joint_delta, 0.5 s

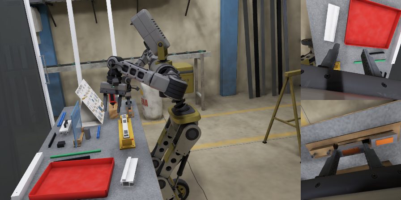R joints 17 101 -52 122 -100 56 -151, 264 -420 797, -1 0 -100, 1 100 0, 54. L joints 132 84 -107 117 93 -105 -68, 364 402 1063, 20 13 -97, 97 -19 18, 50. Torso joints 375. Base. Camera 312 1485 1436, -11 -95 -31, -99 14 -8

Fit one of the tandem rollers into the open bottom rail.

R549405633617495717656490 B500500500
